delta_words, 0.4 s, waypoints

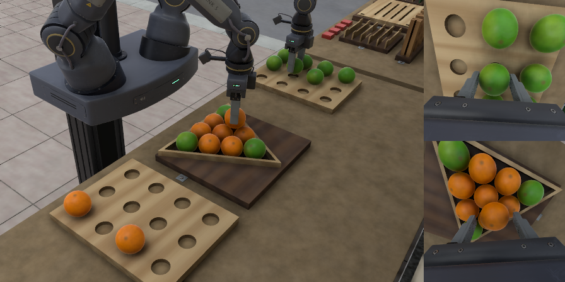R 83 592 959, 0 100 0, 12 0 99, 69. L 311 640 1352, 0 100 0, 60 0 80, 56. Base. Camera 701, 2 58 81, 100 -3 0

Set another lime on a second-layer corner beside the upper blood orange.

R left 37 up 35 near 64 ccw 4 L left 32 up 48 near 71 close 3 B500500500
